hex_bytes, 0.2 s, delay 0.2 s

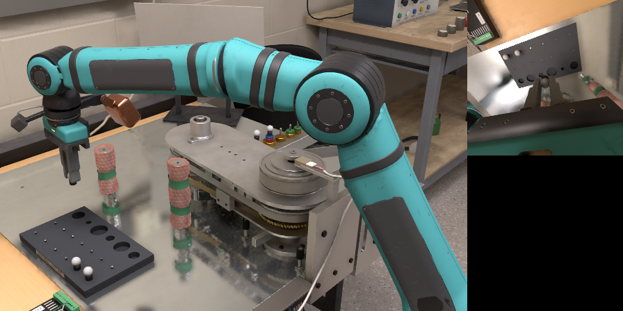R -340 541 1001, 0 100 -1, -65 0 76, 17. Base. Camera 730, 0 45 90, 100 0 0

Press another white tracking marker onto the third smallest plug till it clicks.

5F495D7F5800800800FFF800800800
